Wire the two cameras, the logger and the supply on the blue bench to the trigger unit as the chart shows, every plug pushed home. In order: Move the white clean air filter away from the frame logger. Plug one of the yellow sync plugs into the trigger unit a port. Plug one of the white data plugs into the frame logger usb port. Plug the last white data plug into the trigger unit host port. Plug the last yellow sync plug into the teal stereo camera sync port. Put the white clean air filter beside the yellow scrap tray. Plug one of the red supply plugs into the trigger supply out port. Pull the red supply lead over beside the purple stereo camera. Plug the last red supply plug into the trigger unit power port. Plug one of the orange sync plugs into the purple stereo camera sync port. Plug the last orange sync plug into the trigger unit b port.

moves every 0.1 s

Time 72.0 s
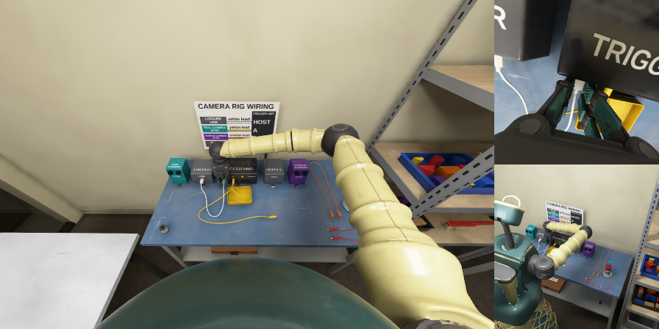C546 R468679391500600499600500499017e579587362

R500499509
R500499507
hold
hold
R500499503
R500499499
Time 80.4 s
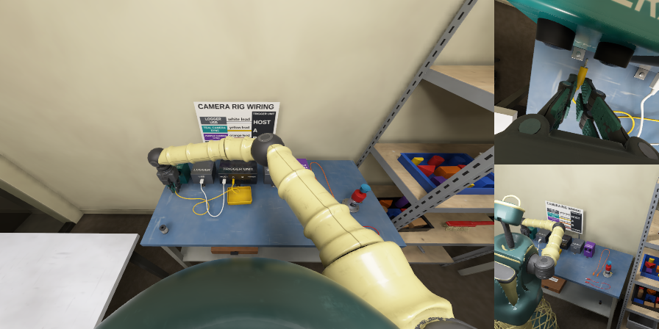C546 R404681382500600503600500499011e519593358

hold
hold
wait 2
R501500500
hold
hold
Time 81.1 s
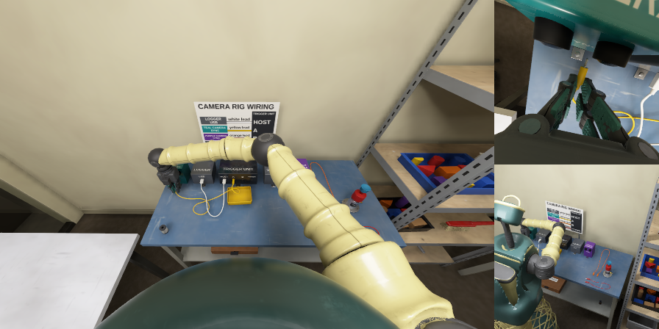C546 R405681382500600503600500499011e519593358

hold
R499499501
R497499501499500500500e496504499
R495499501e495505498
R494500501
R494499502
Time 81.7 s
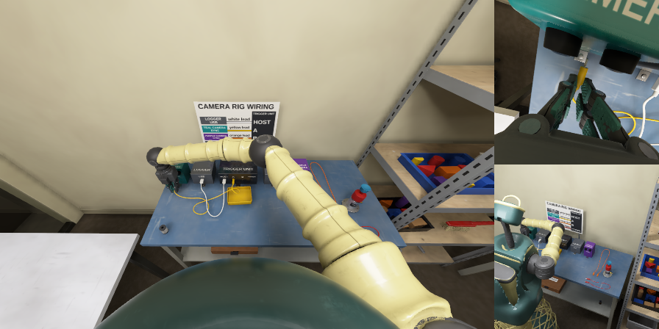C546 R403680383500600502600500499011e517594357

R495499502499500500500
R497499504
R499500505
R500499506
R500499505
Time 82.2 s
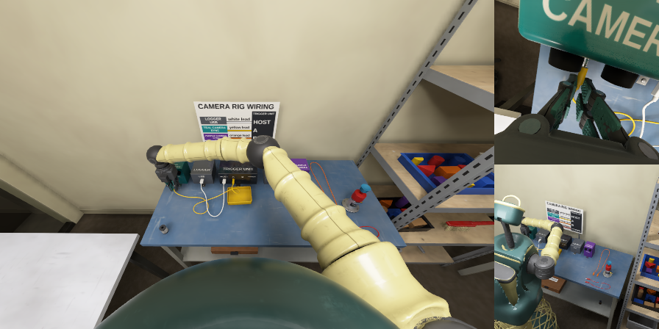C546 R402680386500600501600500499011e515594356

R500500505
R500500505
R500500507
R501499508
R501499507
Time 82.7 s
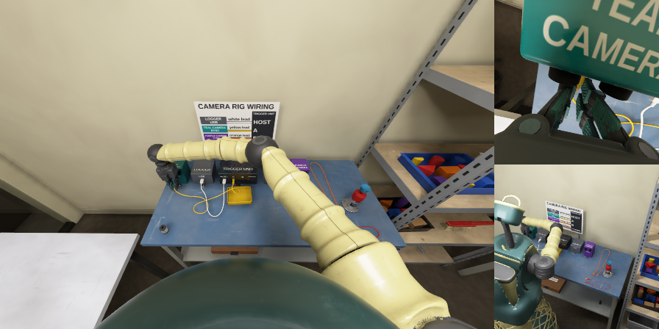C546 R401680388500600500600500499011e514595356

R501499508e499502500
R501499509e499502500
R501499510e499500500
Re500498500
hold
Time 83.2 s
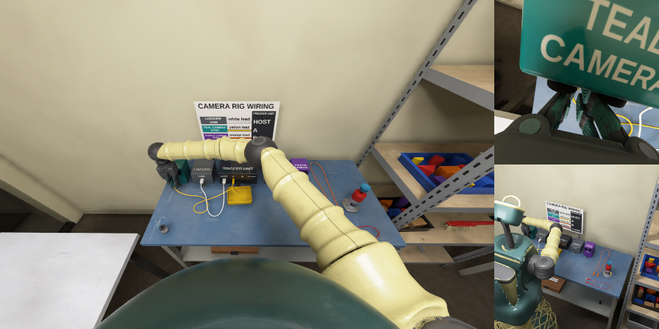C546 R401680390500600500600500499011e513595356

hold
hold
R501500502
R501500499
hold
R501500499
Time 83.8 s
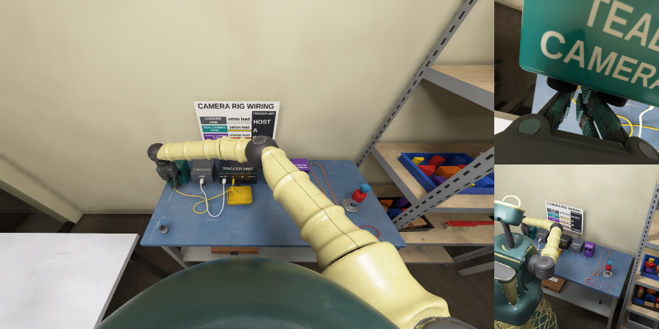C546 R401680389500600501600500500011e514594356

hold
hold
R500499500500500500500
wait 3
R500500500500500500540
R500500499500500500540
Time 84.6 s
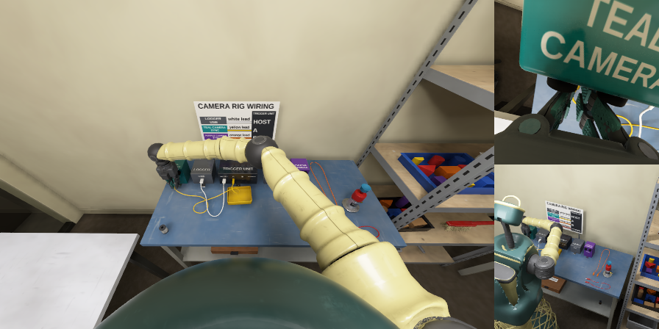C546 R401680389500600501600500500015e514594356

R500500499500500500540
hold
hold
hold
R500495496
